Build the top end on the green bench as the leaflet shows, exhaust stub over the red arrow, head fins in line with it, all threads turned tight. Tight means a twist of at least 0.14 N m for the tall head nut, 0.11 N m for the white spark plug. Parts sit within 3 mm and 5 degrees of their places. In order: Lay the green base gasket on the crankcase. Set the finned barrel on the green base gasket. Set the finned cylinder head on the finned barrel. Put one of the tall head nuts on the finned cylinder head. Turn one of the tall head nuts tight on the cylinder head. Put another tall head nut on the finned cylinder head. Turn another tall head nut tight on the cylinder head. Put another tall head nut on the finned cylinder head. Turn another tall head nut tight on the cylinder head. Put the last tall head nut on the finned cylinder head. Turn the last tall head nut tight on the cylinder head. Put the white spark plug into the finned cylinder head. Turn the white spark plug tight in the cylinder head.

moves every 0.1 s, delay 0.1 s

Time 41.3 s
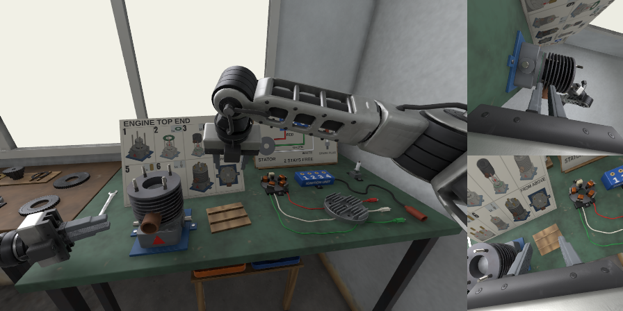C524 R499554352495585553600504504052e570522307 L423580333590500544500400500013e387587238 E494524

R554514510500494500500
R554514510501493499500
R554514510501493499500
R554514510501493500500
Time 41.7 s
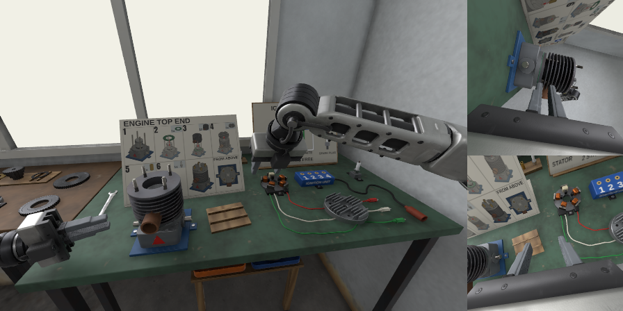C524 R522560356490585552599504514052e592529299 L423580333590500544500400500013e387587238 E494524

R554514509501494500500
R555514510501494500500
R554513510501493499500
R554513510502493499500e524505470
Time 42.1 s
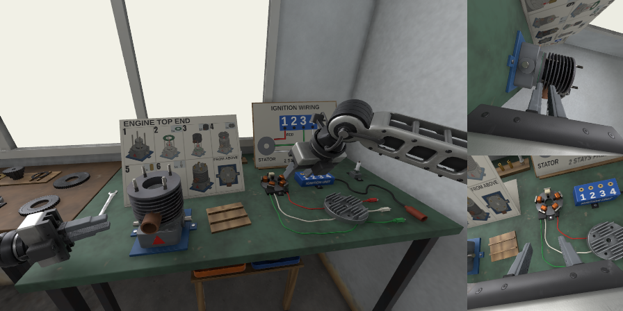C524 R545566360485584552597503523052e607535286 L423580333590500544500400500013e387587238 E494524

R554513510502493500500
R555513510502494500500
R554513510502494499500
R554513510502493499500
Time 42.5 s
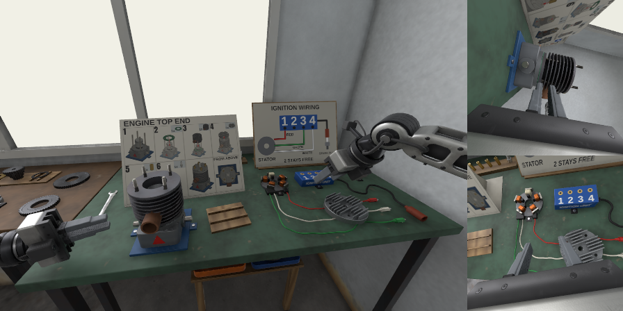C524 R568571365480582553594502533052e616537274 L423580333590500544500400500013e387587238 E494524

R553513509502493500500
R547511508502494500500
R538509507501495499500
R525509505501497499500
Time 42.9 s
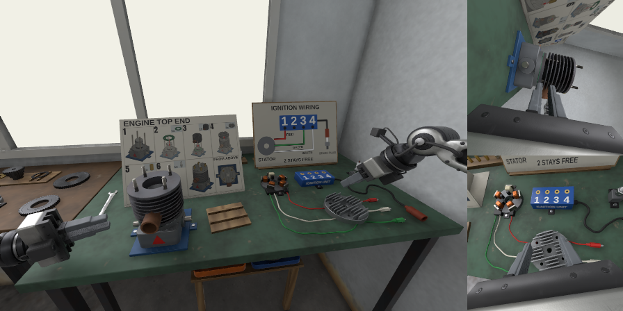C524 R590576368475581553591501542052e619540269 L423580333590500544500400500013e387587238 E494524

R513511502
R505509501
hold
hold
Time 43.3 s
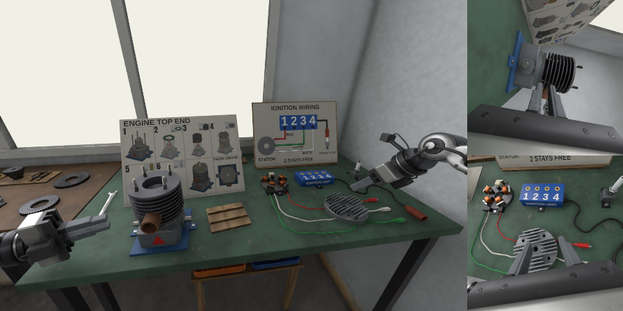C524 R598580370474581553590500544052e619541269 L423580333590500544500400500013e387587238 E494524

hold
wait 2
R499501500
hold
hold
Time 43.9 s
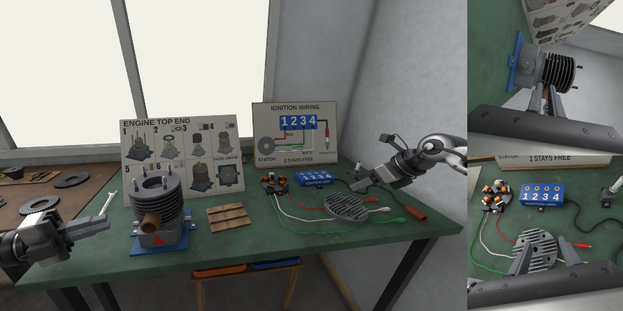C524 R597581370474581553590500544052e619541269 L423580333590500544500400500013e387587238 E494524

hold
R499502501500497500500
R498505502500493500500
R496508504500488500500
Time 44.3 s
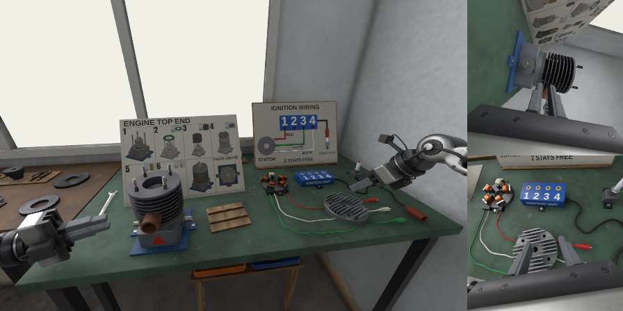C524 R597581370472581552588500547052e619541269 L423580333590500544500400500013e387587238 E494524

R495511505500483500500
R495513505500481500500
R495514505500482500500
R495516504500485500500
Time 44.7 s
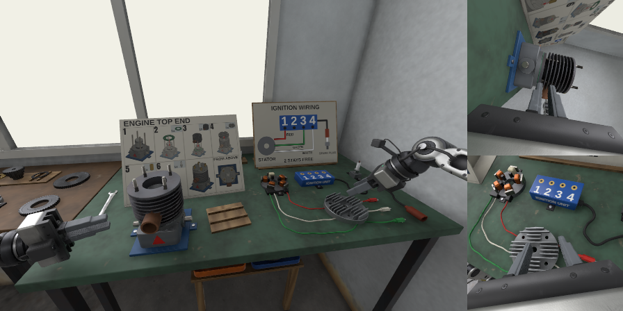C524 R595586372460581544574500567052e616543275 L423580333590500544500400500013e387587238 E494524

R497519503500489500500
R499519501
R500515500
R500509500500500499500
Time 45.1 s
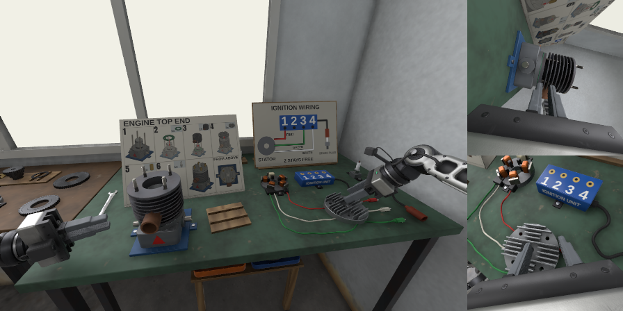C525 R594594373455581538565500576052e612546280 L423580333590500544500400500013e387587238 E494524

hold
hold
R500500500500500500460
R500500500500500500460
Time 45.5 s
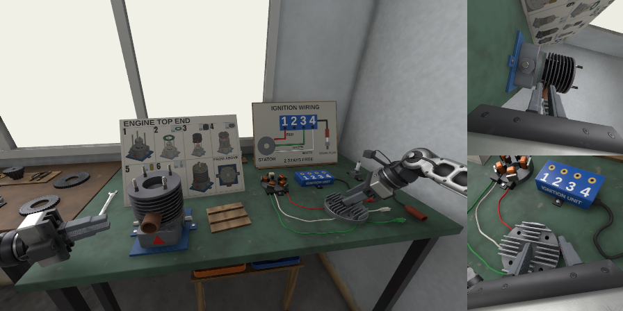C524 R594595373455581538565500576052e611547280 L423580333590500544500400500013e387587238 E494524

R500500500500500500460
R500500500500500500490
R500500500500500500490
R500500500500500500490
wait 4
R500500500500500500510
R500500500500500500507
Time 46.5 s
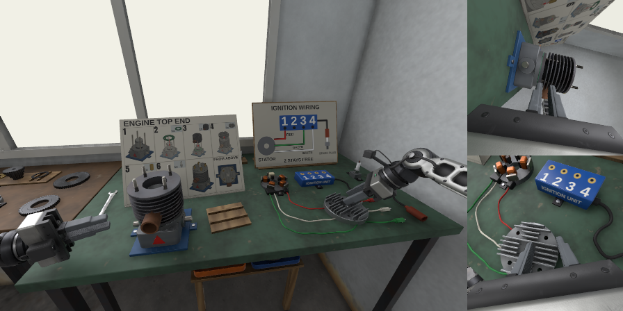C524 R594595373456581538565500576045e611547280 L423580333590500544500400500013e387587238 E494524

hold
hold
R500496500
R500488500
R500478500e502488500
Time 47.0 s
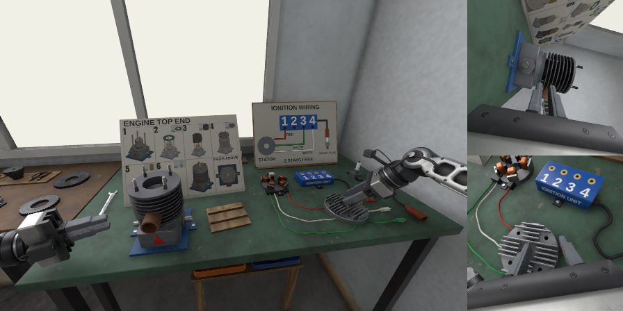C524 R594594373455581538565500576053e611547280 L423580333590500544500400500013e387587238 E494524

R500468500
R500467499
R500474500
R500486500
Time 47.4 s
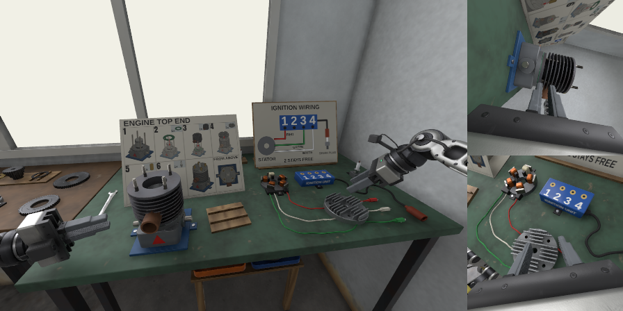C524 R594582373456581538565500576052e612542280 L423579333590500544500400500013e387587238 E494524

R500499500
R500504500
hold
R500501500
